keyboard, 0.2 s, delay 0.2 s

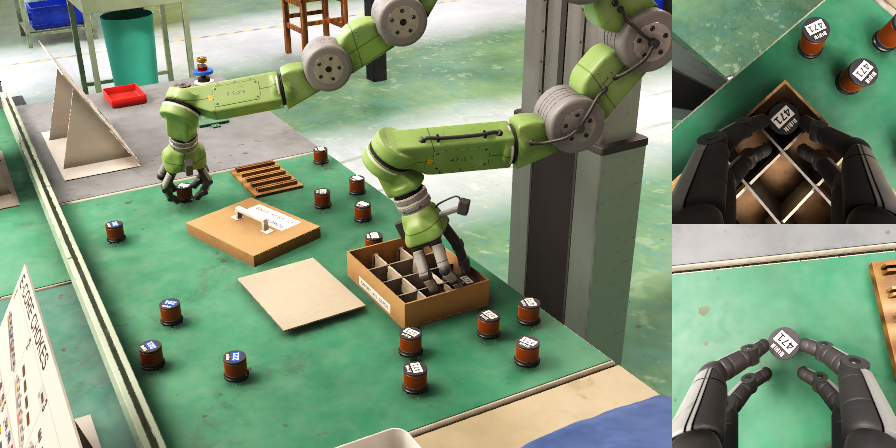R -375 744 1782, -15 90 41, 94 0 35, 31, tips 18 -23 148, 18 24 147, -18 23 147, -18 -23 147. L 170 739 1312, 41 90 -14, -33 0 -94, 31, tips 18 23 147, 18 -24 147, -18 -22 146, -18 24 146. Base. Camera 779, -2 43 90, 100 5 0

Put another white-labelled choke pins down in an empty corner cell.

R> r11 x16 thumb 0 6 -3 index 0 -8 -3 middle 0 -8 -3 ring 0 8 -3 L> a7 r18 s1 z4
